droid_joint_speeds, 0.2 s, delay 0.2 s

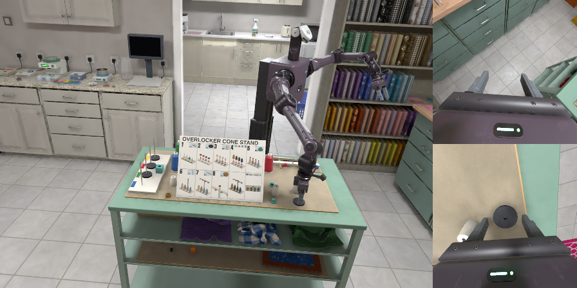R joints 81 62 -122 41 -58 26 -123, 437 -648 839, 0 0 -100, 34 -94 0, 75. L joints 115 65 -100 100 -68 -1 -68, 604 296 1157, 56 -14 -82, -26 -97 0, 71. Torso joints 776. Base. Camera 784 -1983 1808, -48 74 -46, 83 56 4

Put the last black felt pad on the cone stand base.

[-0.14, -0.08, 0.01, -0.11, 0.10, 0.07, 0.04, 0.32, 0.00, 0.00, 0.00, 0.00, 0.00, 0.00, 0.00, 0.35, 0.000, 0.000, 0.000, 0.00]
